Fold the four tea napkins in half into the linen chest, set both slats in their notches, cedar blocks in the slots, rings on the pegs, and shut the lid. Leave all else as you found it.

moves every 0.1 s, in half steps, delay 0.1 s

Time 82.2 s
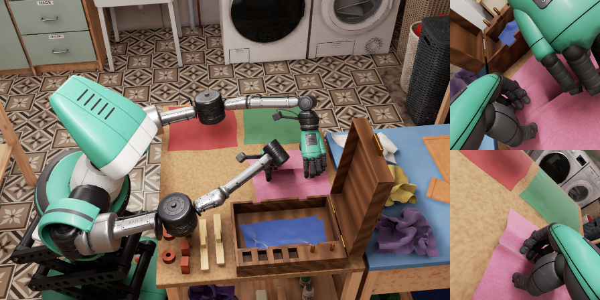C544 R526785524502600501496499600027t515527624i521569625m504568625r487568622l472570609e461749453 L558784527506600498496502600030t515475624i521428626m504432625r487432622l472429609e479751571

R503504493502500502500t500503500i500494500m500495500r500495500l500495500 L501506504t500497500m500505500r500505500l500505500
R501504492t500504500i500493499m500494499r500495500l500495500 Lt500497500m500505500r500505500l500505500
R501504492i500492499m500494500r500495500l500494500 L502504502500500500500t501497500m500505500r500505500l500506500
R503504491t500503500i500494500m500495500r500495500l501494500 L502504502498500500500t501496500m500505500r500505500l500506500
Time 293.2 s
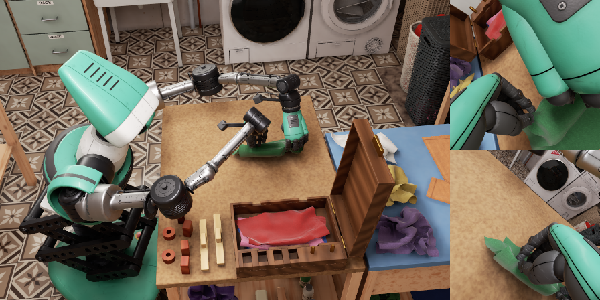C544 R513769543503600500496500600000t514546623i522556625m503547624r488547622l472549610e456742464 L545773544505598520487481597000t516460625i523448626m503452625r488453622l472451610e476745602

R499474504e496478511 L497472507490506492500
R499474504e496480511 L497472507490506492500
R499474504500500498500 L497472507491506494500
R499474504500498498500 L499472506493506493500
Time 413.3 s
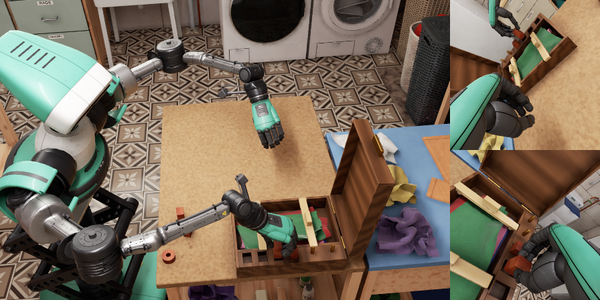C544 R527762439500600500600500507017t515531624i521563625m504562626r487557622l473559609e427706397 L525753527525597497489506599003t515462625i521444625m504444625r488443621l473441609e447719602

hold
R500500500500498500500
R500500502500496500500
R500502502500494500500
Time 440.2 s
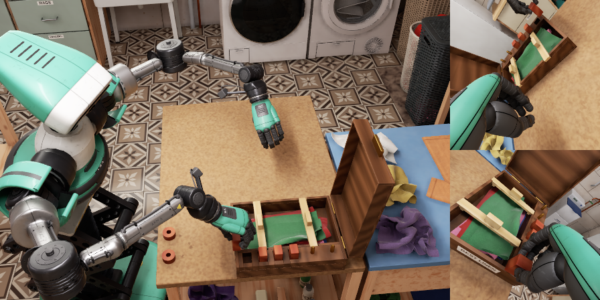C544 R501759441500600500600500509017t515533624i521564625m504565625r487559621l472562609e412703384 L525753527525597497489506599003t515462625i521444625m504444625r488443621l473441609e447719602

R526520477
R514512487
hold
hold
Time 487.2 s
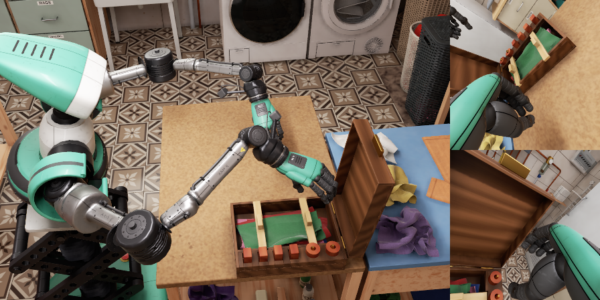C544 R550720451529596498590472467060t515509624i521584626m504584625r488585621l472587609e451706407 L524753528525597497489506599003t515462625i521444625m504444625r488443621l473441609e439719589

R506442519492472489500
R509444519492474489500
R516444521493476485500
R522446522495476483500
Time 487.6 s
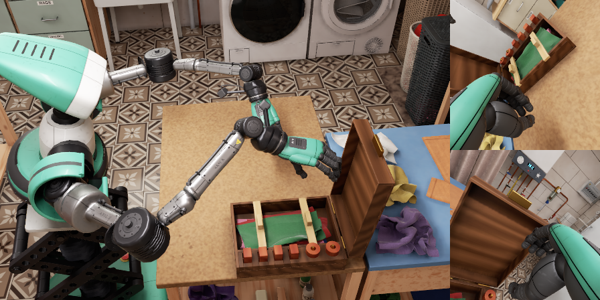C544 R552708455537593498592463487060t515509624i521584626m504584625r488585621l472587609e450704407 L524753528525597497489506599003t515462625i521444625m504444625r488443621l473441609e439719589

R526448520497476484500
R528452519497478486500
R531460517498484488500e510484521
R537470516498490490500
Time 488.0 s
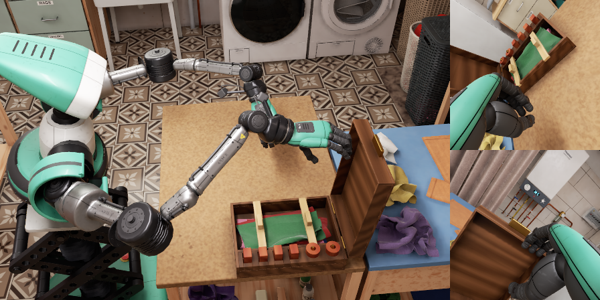C544 R558697459547588502588453503060t515509624i521584626m504584625r488585621l472587609e452702409 L524753528525597497489506599003t515462625i521444625m504444625r488443621l473441609e439719589

R543480513
R545486514
R543490513
R536492510
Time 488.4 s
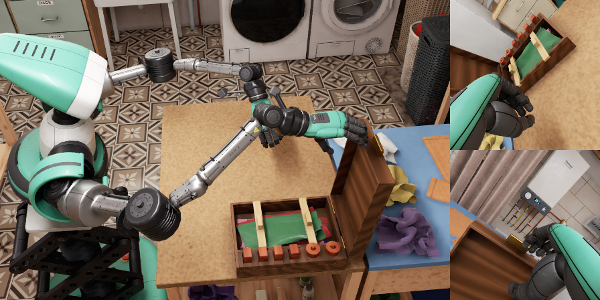C544 R568693463549587503587451506060t515509624i521584626m504584625r488585621l472587609e457699419 L524753528525597497489506599003t515462625i521444625m504444625r488443621l473441609e439719589

R521496504
hold
hold
hold
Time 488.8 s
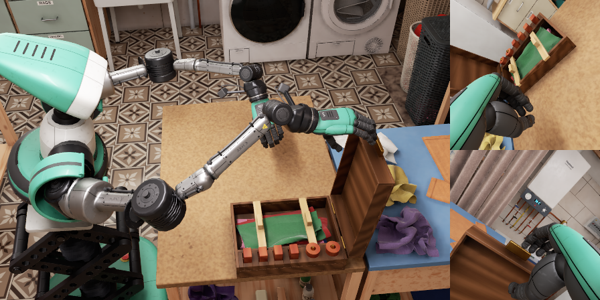C544 R571693463550587503587450506060t515509624i521584626m504584625r488585621l472587609e458698422 L524753528525597497489506599003t515462625i521444625m504444625r488443621l473441609e439719589

R508500501
R516502501
R521504502500498500500
R523504502
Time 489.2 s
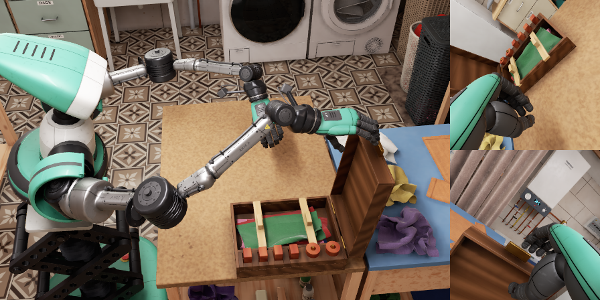C544 R574693463550587504587450507060t515509624i521584626m504584625r488585621l472587609e459699425 L524753528525597497489506599003t515462625i521444625m504444625r488443621l473441609e439719589

R525504502
R527506503
R527510503
R523514502
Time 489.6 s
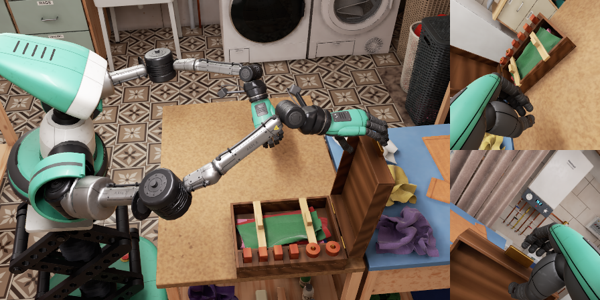C544 R579695464549587504587450507060t515509624i521584626m504584625r488585621l472587609e461698430 L524753528525597497489506599003t515462625i521444625m504444625r488443621l473441609e439719589

R514518501
R506520501500500500500
R500520498500500502500
R498516498
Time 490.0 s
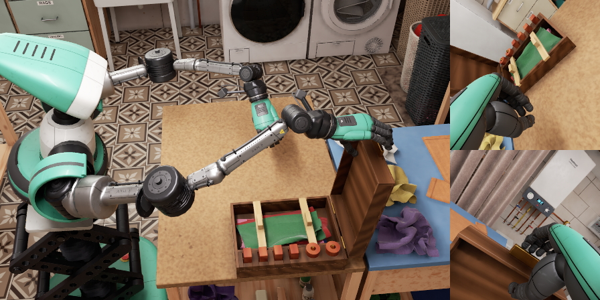C544 R582699464549587504587451507060t515509624i521584626m504584625r488585621l472587609e463700433 L524753528525597497489506599003t515462625i521444625m504444625r488443621l473441609e439719589

R498508500500502502500
hold
hold
hold
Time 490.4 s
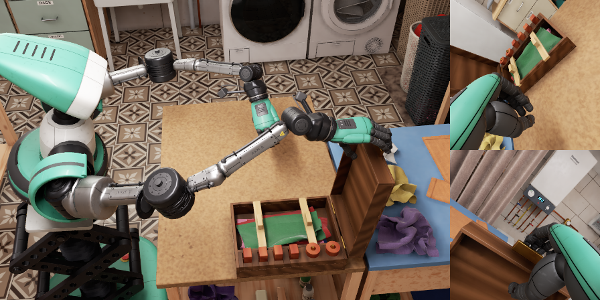C544 R581700464548588504587452506060t515509624i521584626m504584625r488585621l472587609e463701433 L524753528525597497489506599003t515462625i521444625m504444625r488443621l473441609e439719589

hold
hold
R494498499
R487496498498500502500
R483494497499500504500
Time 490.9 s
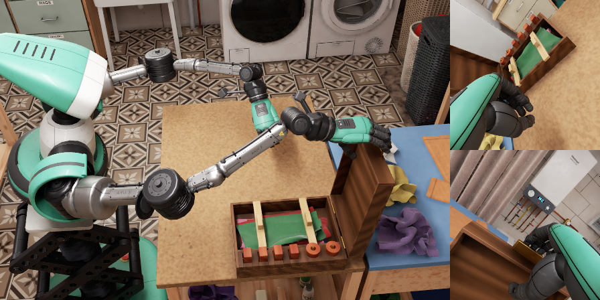C544 R580700464548588503588452506060t515509624i521584626m504584625r488585621l472587609e462701432 L525753528524597497489506599003t515462625i521444625m504444625r488443621l473441609e439719589

R481492497499500506500
R481492497499500508500
R482492499500498510500
R482490501500498512500
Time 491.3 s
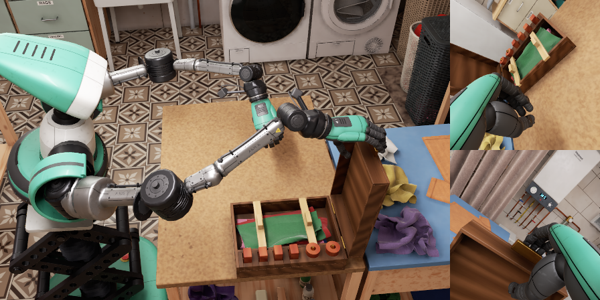C544 R577699464544590503590456507060t515509624i521584626m504584625r488585621l472587609e462700430 L524753528525597497489506599003t515462625i521444625m504444625r488443621l473441609e439719589

R482490499500500512500
R481490497498502513500e494480509
R481490497498500511500
R482490499500500510500
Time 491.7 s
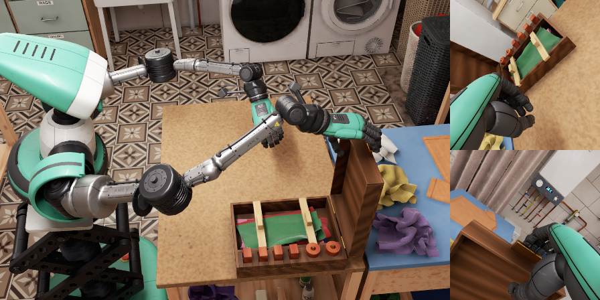C544 R573698463535593502593465507060t515509624i521584626m504584625r488585621l472587609e461697432 L525753528525597497489506599003t515462625i521444625m504444625r488443621l473441609e439719589

R482492499500500512500
R482492499498500513500
R482492499498500511500
R482492499499500508500
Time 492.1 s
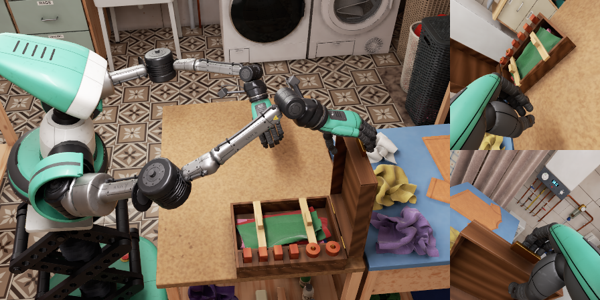C544 R569696463527596502596473507060t515509624i521584626m504584625r488585621l472587609e461694435 L525753528524597497489506599003t515462625i521444625m504444625r488443621l473441609e439719589

R481494497499500508500
R483496497499500508500
R487496498499500506500
R492496499499500504500
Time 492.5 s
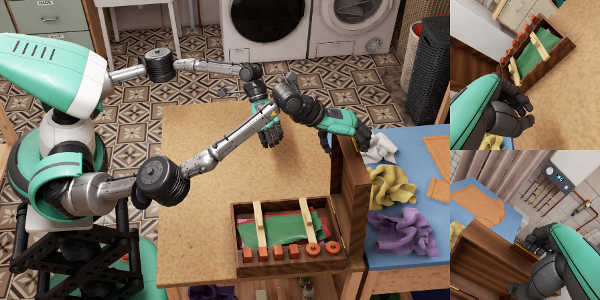C544 R565695463522598502597478508060t515509624i521584626m504584625r488585621l472587609e460692435 L524753528525597497489506599003t515462625i521444625m504444625r488443621l473441609e439719589

hold
hold
hold
Rt500506500i500495500m500495500r500494500l500494500
Rt500512500i500489500m500489500r500489500l500488500
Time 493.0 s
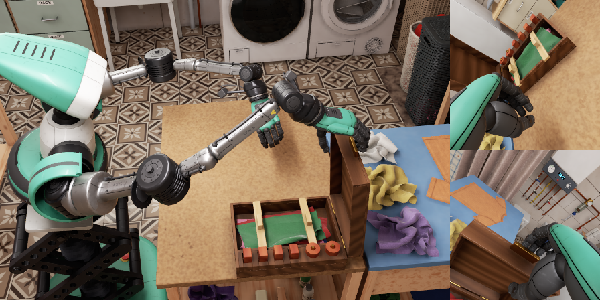C544 R565695463521598501598479508060t515509624i521584626m504584625r488585621l473587609e460692436 L524753528525597497489506599003t515462625i521444625m504444625r488443621l473441609e439719589

Rt500512500i500488500m500488500r500488500l500488500
Rt500511500i500488500m500488500r500488500l500488500
Rt500509500i500494500m500493500r500495500l500495500
Rt500502500i500494500m500495500r500495500l500495500
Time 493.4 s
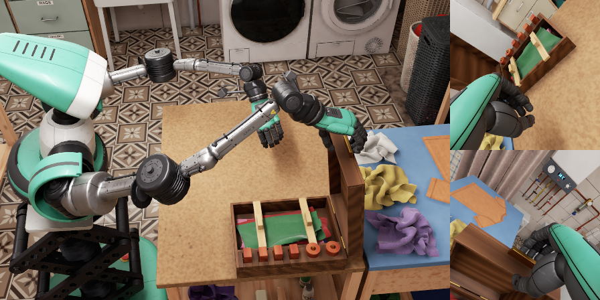C544 R565695463521598501598479508029t515525624i521569626m504569625r488569622l472570609e460692436 L524753528525597497489506599003t515462625i521444625m504444625r488443621l473441609e439719589

Rt500503500m500496500r500497500
Rt500501500m501500500r500497500
Rt500507499i500496499m500500499
Rt501512497i500494498m500499499
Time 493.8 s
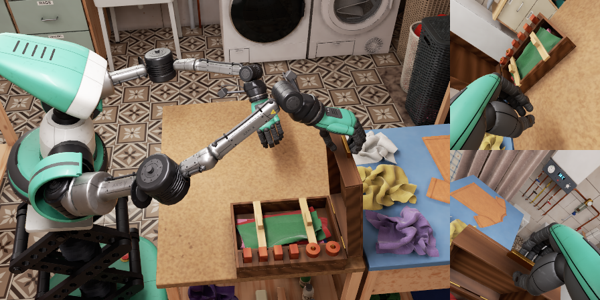C544 R565695463521598501598479508025t515527624i521566626m504567625r488566622l472568609e460692436 L524753528525597497489506599003t515462625i521444625m504444625r488443621l473441609e439719589

Rt501512496i499494498m500497499r500497500l500497500
Rt501509497i499494498m500496499r500496500l500496500
R498498500t499492502i500504501m500500501r500501500l500501500
Rt499489504i501506502r500502500
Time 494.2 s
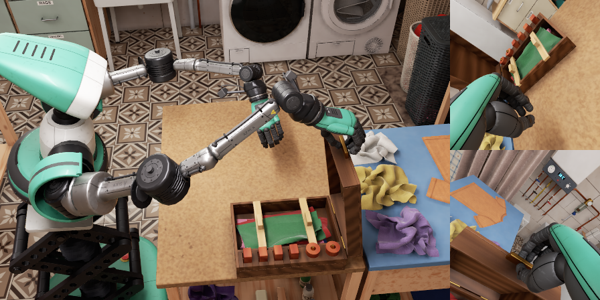C544 R565695463521598501598479508010t516537621i520561624m504564624r488564622l472565609e460692436 L524753528525597497489506599003t515462625i521444625m504444625r488443621l473441609e439719589

R498496500t499490503i501506502
Ri500501500
Rt500499500
R498498500
hold
R498498498
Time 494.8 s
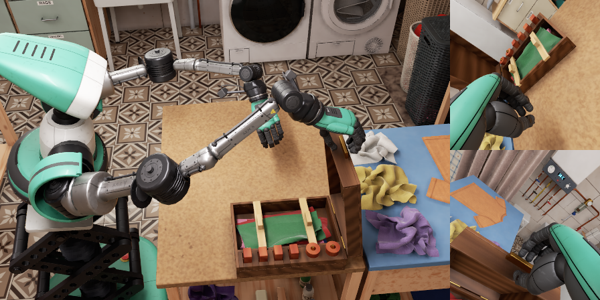C544 R565695463521598501598479508022t515528624i521565625m504566625r488566622l472568609e460692436 L524753528525597497489506599003t515462625i521444625m504444625r488443621l473441609e439719589

hold
hold
hold
R491498497502500498500
R482500493503500495500
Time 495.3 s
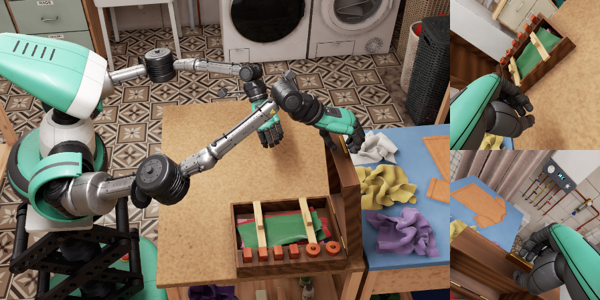C544 R564695463521598501598479508022t515528624i521565625m504566625r488566622l472568609e460692435 L524753528525597497489506599003t515462625i521444625m504444625r488443621l473441609e439719589

R476502492505500495500
R472504493507498495500
R469506496507498493500
R465508496507498493500
